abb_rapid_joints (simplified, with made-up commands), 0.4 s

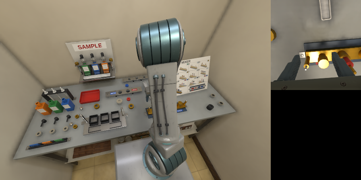R joints -18 21 -34 132 22 33 -33, 415 -78 122, 0 -1 -100, 0 -100 1, 66. Torso joints 548. Base. Head -12 49. Camera 0 134 736, 65 -13 -75, -20 -98 0
MoveAbsJ [-18.1,21.1,-34.2,131.5,21.5,32.5,-32.9], v10, fine, tool0;
g_MoveTo 65.8;
Set_torso [547.7];
Set_base [0.0,0.0,0.0];
Set_head [-11.7,48.7];

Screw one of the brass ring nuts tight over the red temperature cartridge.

MoveAbsJ [-29.0,28.8,-28.8,128.7,28.9,28.6,-22.8], v300, fine, tool0;
Set_torso [546.7];
